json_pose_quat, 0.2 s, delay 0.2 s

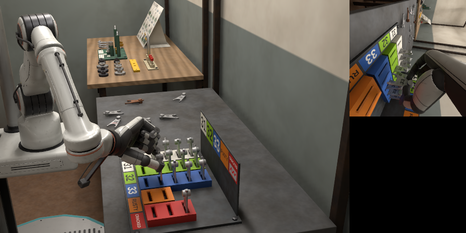R 451 -426 99, 85 1 -53, 3 100 7, 8, tips 25 45 154, 26 83 156, 9 64 89, -14 61 80, -31 59 72. Base. Camera 290 -1461 665, 17 91 -38, 98 -20 -2
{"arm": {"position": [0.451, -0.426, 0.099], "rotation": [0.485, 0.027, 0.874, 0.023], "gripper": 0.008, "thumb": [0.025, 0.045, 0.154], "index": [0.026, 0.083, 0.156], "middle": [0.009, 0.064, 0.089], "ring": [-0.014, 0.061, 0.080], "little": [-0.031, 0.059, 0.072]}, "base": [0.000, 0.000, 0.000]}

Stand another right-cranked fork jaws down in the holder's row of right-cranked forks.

{"arm": {"position": [0.450, -0.427, 0.096], "rotation": [0.486, 0.023, 0.874, 0.015], "gripper": 0.000, "thumb": [0.028, 0.056, 0.150], "index": [0.027, 0.074, 0.152], "ring": [-0.015, 0.060, 0.080], "little": [-0.030, 0.059, 0.073]}}
